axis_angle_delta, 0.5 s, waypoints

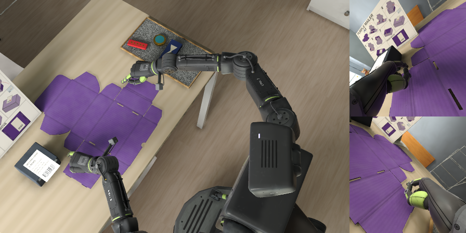R 649 -299 791, 17 6 -98, 94 29 18, 0, tips 32 78 94, 29 106 124, 5 40 64, -10 37 59, -22 38 55. L 658 124 780, 16 3 -99, -98 -12 -17, 0, tips 32 -78 94, 29 -110 121, 5 -40 64, -10 -38 59, -22 -37 55. Base. Camera 159 422 2306, 16 -39 -91, -89 -46 4

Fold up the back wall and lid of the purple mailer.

right position: 0.1 0.1 -0.2; thumb: 0.1 0.0 0.1; index: 0.0 0.5 -0.2; middle: 0.0 0.0 0.0; ring: 0.0 0.0 0.0; little: 0.0 0.0 0.0
left position: 0.0 0.0 -0.3; thumb: 0.1 0.0 0.0; middle: 0.0 0.0 0.1; ring: 0.0 0.1 0.0; little: 0.0 0.0 0.1
base: 0.0 0.0 0.0
